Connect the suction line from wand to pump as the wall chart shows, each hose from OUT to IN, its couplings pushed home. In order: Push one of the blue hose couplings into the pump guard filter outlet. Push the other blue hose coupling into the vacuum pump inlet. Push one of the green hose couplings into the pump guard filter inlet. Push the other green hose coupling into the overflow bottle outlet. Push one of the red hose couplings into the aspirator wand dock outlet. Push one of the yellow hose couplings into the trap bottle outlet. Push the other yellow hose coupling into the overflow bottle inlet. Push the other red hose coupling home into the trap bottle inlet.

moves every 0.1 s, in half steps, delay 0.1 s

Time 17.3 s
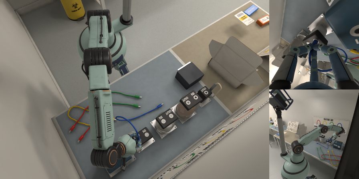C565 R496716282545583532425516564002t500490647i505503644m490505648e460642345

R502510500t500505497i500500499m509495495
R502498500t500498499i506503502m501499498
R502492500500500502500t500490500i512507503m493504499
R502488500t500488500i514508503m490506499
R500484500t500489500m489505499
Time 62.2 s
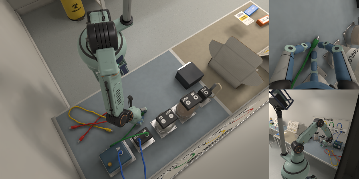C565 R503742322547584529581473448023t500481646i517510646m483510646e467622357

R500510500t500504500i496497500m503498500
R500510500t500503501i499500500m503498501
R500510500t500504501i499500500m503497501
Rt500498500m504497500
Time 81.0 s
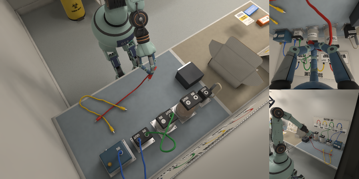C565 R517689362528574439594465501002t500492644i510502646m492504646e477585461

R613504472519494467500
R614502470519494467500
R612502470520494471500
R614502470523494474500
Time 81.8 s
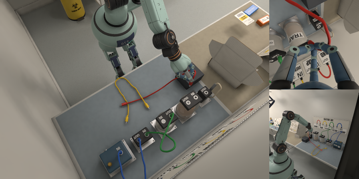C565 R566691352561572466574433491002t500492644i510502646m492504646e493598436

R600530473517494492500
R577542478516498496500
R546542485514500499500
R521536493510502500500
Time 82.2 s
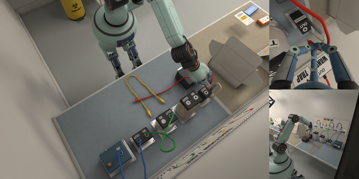C565 R586698348565573479571432484002t500492644i510502646m492504646e504610425

R505522497
Rt500501500i493500497m507497497
R500502500500500500500
hold
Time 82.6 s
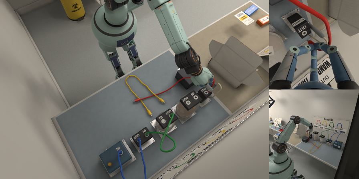C565 R589703347565574482571433480002t500492644i510502646m492504646e506615421

hold
R500502500502502500500
R498506502508510498500
R499512504512518497500
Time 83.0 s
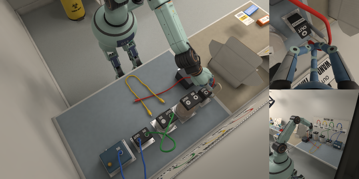C565 R589703347565574482571433479002t500492645i510502646m492504647e506615421

R499514506516522498500
R500516508516522498500
R498516509516522498500
R499514506514522499500
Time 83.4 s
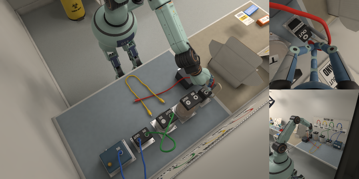C565 R589706348563575481566435462002t500492645i510502646m492504647e507615422

R500512500508514498500
R503512495
R503512493
R503510495
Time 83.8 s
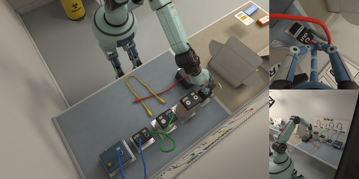C565 R589709349562576479561437451002t500492645i510502646m492504647e508616421

R502510500
R500512502
R498510502i492499497
Rt500501499i491498496m507495495
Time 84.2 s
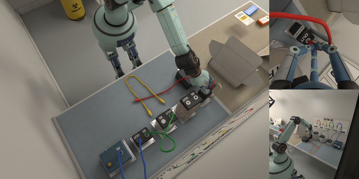C565 R589711348562576479560437451003t500492645i511503646m493505647e508617421

hold
Rm507495496
R500508500t500501500
R500514500
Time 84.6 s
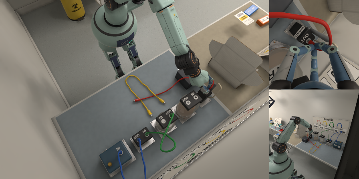C565 R589711348562575479560437452003t500492644i510503646m492505646e508617421

R498520502502500502500
R499526504
R499526504
R499530504
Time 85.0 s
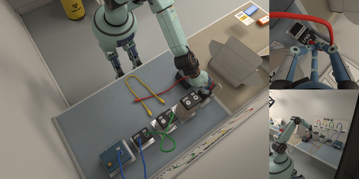C565 R589713348562575479560437451003t500493644i511505647m493507647e509617420

R498532502
R498530502
R500528502
hold
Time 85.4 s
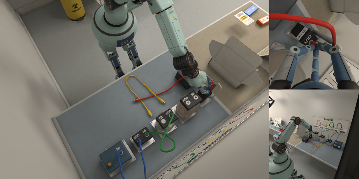C565 R588714349563575479559436452008t500493644i513510648m493511647e509618420

R503502497500500500500m507489495
hold
hold
hold
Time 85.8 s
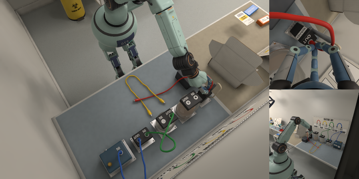C565 R589713348564574478559435452003t500493644i511505647m493506647e508618420

hold
R498514502503500505500
R497520503504500507500
R497528505
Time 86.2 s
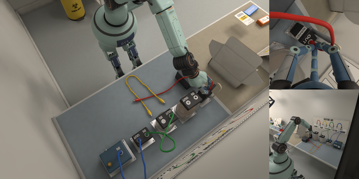C565 R589714348563575478559436451004t500493644i511505647m493506647e508618420

R499530504
hold
hold
hold
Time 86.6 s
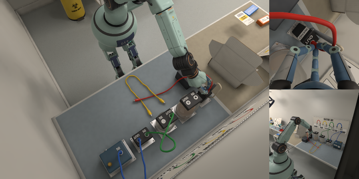C565 R588715349562575478560436451007t500493644i512509648m493509647e509618420

hold
hold
hold
hold
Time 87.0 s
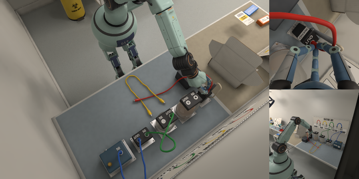C565 R588715349562575478560436451007t500493644i512509648m493509647e509618420

hold
hold
hold
R504514501m507492496
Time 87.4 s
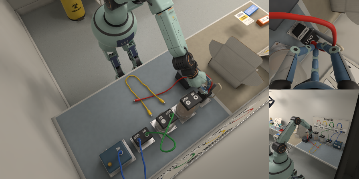C565 R588715349562575478560436451007t500493644i512509648m493509647e509618420

R506504501t500498501i492494496m503494497
R506498501503498503500t500494502i498497498m497498499
R504496501t500491502i502501499m494501500
R500490502m494502500
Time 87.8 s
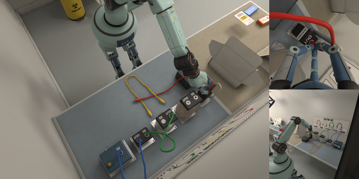C565 R589714348562576480561438451007t500490646i511506647m491506646e509618420

R498482500i503503500m494502501
R493468504m497501500
R490458509502502498500i505504501m499500500
R486458511501508487500i505504501
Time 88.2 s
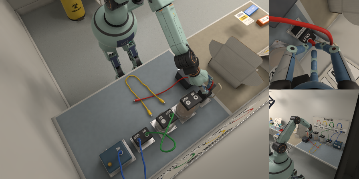C565 R588709349561576480561438451014t500484646i511506645m486508647e508616421

R484464510501516477500t500494500i510508501m495503500
R483470508500520473500t500493500i510507501m494503500
R485474506500522475500i506503500m495503500
R485476506499524480500i501500500
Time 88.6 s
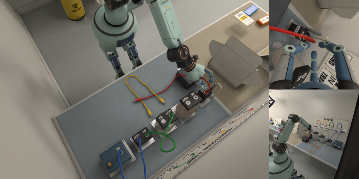C565 R585701351570565472544429444029t500479646i521513647m482510647e503609426

R483476506496524482500
R485478506494524485500i498499500
R484480504495526489500
R484482504496526493500
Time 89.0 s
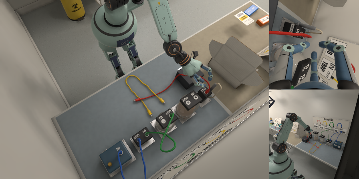C565 R581696351572555458524423440030t500477646i520512646m480511647e500604431

R482480504495526495500
R482484504495528497500
R482486502498528498500
R480488501500526500500
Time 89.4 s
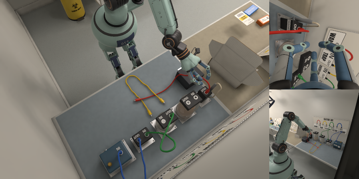C565 R577692352563551442509421439030t500477646i520512646m480511647e499600436

R480490501502526500500
R478492501506528501500
R476494501508528500500
R471498500514528497500
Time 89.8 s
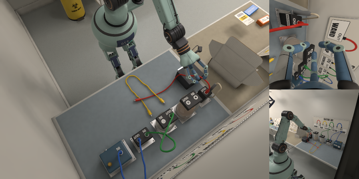C565 R572690352551553432496423436030t500477646i520512646m480511647e498597441

R467500499519530494500
R459502499526536488500
R451506501530542481500
R447510500535544472500
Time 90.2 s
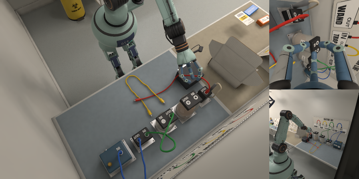C565 R564690352538561431475435428030t500477646i520512646m480511647e496595443

R445514500535544463500
R442518499536546461500
R443520501537548463500
R447522500535548463500
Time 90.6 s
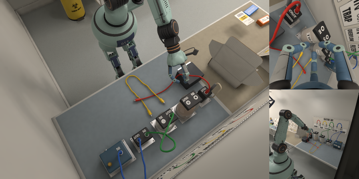C565 R552693352534569436437467430030t500477646i520512646m480511647e492593445

R449526501535548463500
R451532501533548466500
R453534501534550468500
R455538500534550470500
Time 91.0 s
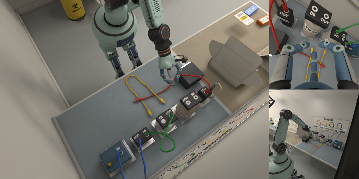C565 R541699352533575443411504454030t500477646i520512646m480511647e489593444

R457542502535550472500
R461546501537552473500
R467550499537552475500
R471556498537552475500
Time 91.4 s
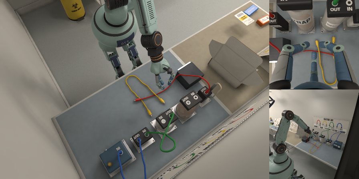C565 R532709352531582452406532494030t500477646i520512646m480511647e488595439

R475560500535552475500
R479566497535552475500
R484570493535550475500
R495566489528542477500
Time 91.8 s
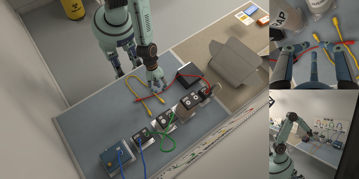C565 R527723352531588463420545539030t500477646i520512646m480511647e489600430

R503560487520532481500
R508544490509518488500
R506528492
R505514497
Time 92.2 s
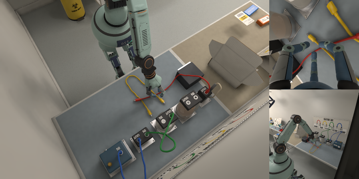C565 R527734350535588468435548560030t500477646i520512646m480511647e491609420

hold
hold
hold
hold
R507512486494502493500
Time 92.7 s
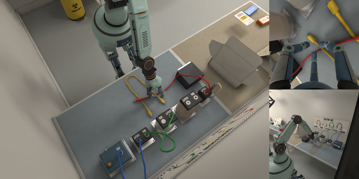C565 R528735349535588468435548559030t500477646i520512646m480511647e492610418

R511522475489504488500
R508524480492502492500
R504520491t500505500i496497500m504498500
R503514495
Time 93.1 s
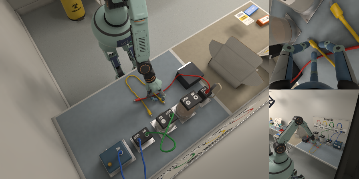C565 R530740346539584463439554558030t500477646i520512646m480511647e492614415

R502512500m504497500
R500510500t500505500i496498500m505497500
R500510500t500505500i496498500
R500508500i496498500m505498500
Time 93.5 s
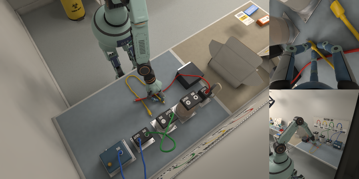C565 R530742345539584463439554558018t500484646i515509647m485508647e493616413

R500506500t500499500i496498500m505497500
Ri496498500m501500499
Ri496497500m500500499
Ri496497500
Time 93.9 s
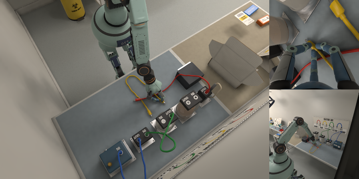C565 R530743345540584463439554557013t500483647i511506647m488507647e493616413

Ri495497500
Rt500504499i495497497m506497498
Rt500506497i493496495m509496496
R500500500
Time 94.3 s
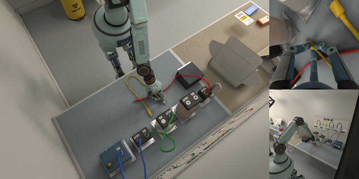C565 R530743345540584463439554557012t500483647i509505647m487507647e493616413

R500480500500500500500
R496454499498500500500t500505498
R480420494490496502500
R462394488484492502500
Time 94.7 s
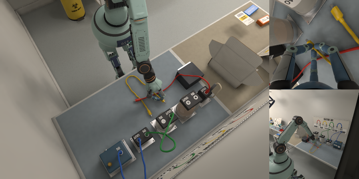C565 R529736345540583461439555556008t500487645i509504646m489505646e492613415

R449386483480492503500
R442390480481492504500
R440394479479490507500
R435396478478492509500
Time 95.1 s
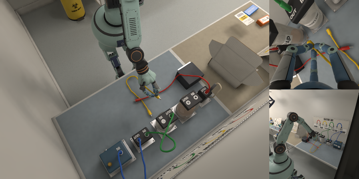C565 R518711341540578452434561544008t500487645i509504646m489505646e484600428

R433398476478492513500
R431400475479492515500
R426402474479492517500
R423406477478492519500
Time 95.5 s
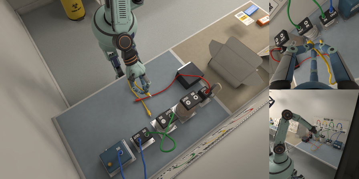C565 R502688336536573442425560529008t500487645i509504646m489505646e478592441

R419410478479492523500
R417410476481492525500
R413416477483494526500
R409422478484496530500
